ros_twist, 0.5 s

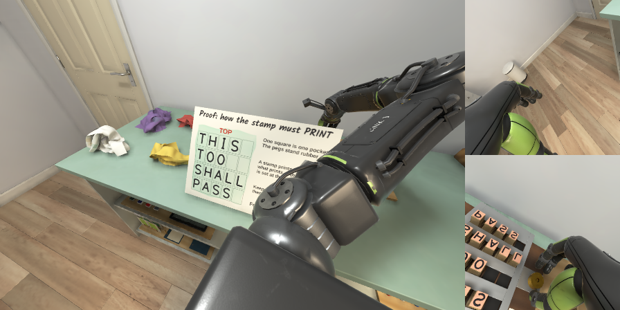R 14 -814 63, 0 0 -100, -4 -100 0, 32, tips 14 23 124, 24 70 125, 6 71 125, -10 40 65, -21 38 57. L 523 267 225, 0 0 -100, -100 0 0, 96, tips 15 12 123, 21 -106 124, 4 -106 125, -13 -107 122, -28 -104 102. Base. Head -60 40. Camera 61 -75 466, 38 -66 -65, -87 -50 0

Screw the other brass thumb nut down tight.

right_twist: {linear: {x: -0.001, y: -0.001, z: -0.004}, angular: {x: 0.00, y: 0.01, z: 1.34}}
right_gripper: {position: 0.032}
right_thumb: {thumb_x: 0.000, thumb_y: 0.000, thumb_z: 0.000}
right_index: {index_x: 0.000, index_y: 0.000, index_z: 0.000}
right_middle: {middle_x: 0.000, middle_y: 0.000, middle_z: 0.000}
right_ring: {ring_x: 0.000, ring_y: 0.000, ring_z: 0.002}
right_little: {little_x: -0.001, little_y: 0.002, little_z: 0.003}
left_twist: {linear: {x: -0.001, y: 0.000, z: 0.001}, angular: {x: 0.00, y: 0.00, z: 0.00}}
left_gripper: {position: 0.096}
left_thumb: {thumb_x: 0.000, thumb_y: 0.000, thumb_z: 0.000}
left_index: {index_x: 0.000, index_y: 0.000, index_z: 0.000}
left_middle: {middle_x: 0.000, middle_y: 0.000, middle_z: 0.000}
left_ring: {ring_x: 0.000, ring_y: 0.000, ring_z: 0.000}
left_little: {little_x: 0.000, little_y: 0.000, little_z: 0.000}
cmd_vel: {linear: {x: 0.000, y: 0.000}, angular: {z: 0.000}}
head: {pan: 0.00, tilt: 0.00}
